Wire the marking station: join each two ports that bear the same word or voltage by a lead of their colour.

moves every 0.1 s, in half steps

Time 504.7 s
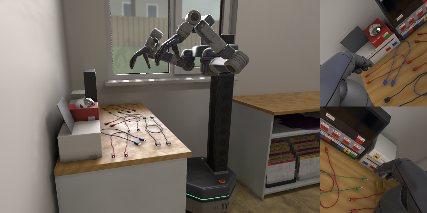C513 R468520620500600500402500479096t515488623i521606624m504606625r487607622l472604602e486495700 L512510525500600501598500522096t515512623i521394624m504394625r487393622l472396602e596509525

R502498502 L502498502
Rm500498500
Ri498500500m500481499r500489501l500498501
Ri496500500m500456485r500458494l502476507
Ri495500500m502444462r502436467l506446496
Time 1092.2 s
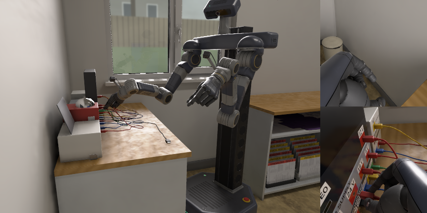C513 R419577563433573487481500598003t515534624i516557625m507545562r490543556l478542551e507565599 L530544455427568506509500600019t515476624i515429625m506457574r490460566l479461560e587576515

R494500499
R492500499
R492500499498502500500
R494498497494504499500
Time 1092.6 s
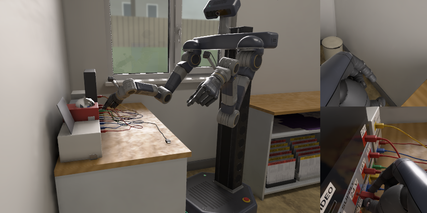C513 R417577563433573488482500598003t515534624i516557625m507545562r490543556l478542551e506563597 L530544455427568506509500600019t515476624i515429625m506457574r490460566l479461560e587576515

R496498497492508499500
R494498497492508499500t502510497i501490497
R492498497494506499500t503513496i502488496
R490498499496504499500t503514495i502486495
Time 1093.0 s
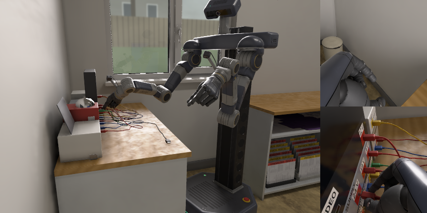C513 R417577562433573488488505599002t514534624i516558625m507545562r490543556l478542551e505562595 L530544455427568506509500600019t515476624i515429625m506457574r490460566l479461560e587576515

Rt504516495i503484494
R494500501498502500500t504518494i503482493
Rt505518493i503481492
hold
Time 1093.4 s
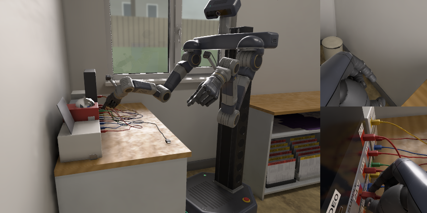C513 R416577562433574488489507599001t513535623i516558625m507545562r490543556l478542551e504561595 L530544455427568506509500600019t515476624i515429625m506457574r490460566l479461560e587576515

R496502499500500502500t506522491i505477489m500500501
R494502499495502509500t508533484i508466481
R492502499490504517500t508534482i508465479
R488500496485504518500t508535482i508464479
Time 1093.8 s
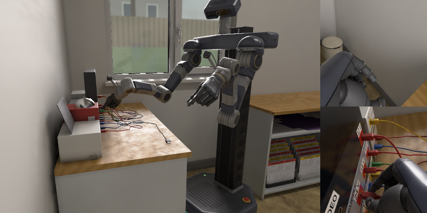C513 R416577562429569487491510599000t513536623i516557625m507545563r490543556l478542551e505562595 L530544455427568506509500600019t515476624i515429625m506457574r490460566l479461560e587576515

R487500494485504518500
R485500492485502520500
R483500490485500522500
R482500487487500520500t508533483i508463478m500500499
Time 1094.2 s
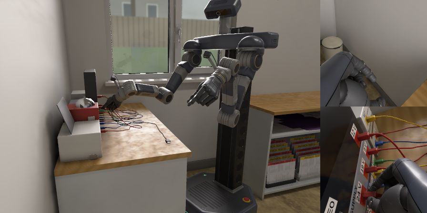C513 R415577561420558483492519598000t511539622i516559625m507545563r490543556l478542551e508565597 L530544455427568506509500600019t515476624i515429625m506457574r490460566l479461560e587576515

R485498488492500517500
R485498490496498512500t510532483i509460477
R485498492
hold
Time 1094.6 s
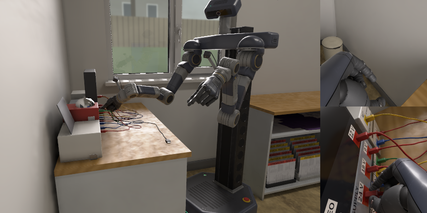C513 R414577561416552482492521597000t509542621i515561626m507545562r490543556l478542551e509566598 L530544455427568506509500600019t515476624i515429625m506457574r490460566l479461560e587576515

hold
R492500499500498502500t511530484i509459477
R497500504t509521491i506468485m499500502r500499502l500499501
R497500506500500500500t507503499i502487495m499499507r500498506l501498505
R499500506t506491503i500501500m499499507r500497507
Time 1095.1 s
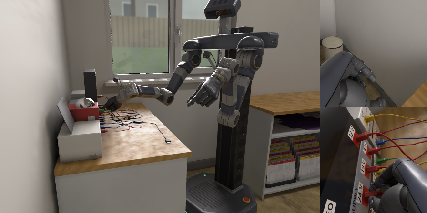C513 R414577561416552482492521597000t510540622i516560626m506545565r490541558l478541552e510566598 L530544454427568506509500600019t515476624i515429625m506457574r490460566l479461560e587576515

Rt506489503i499504500m500499509r500499508
Rt505490502l500500502
Rt502494501i499503500m500499504r500501505l500500502
Rt501497501m500500502
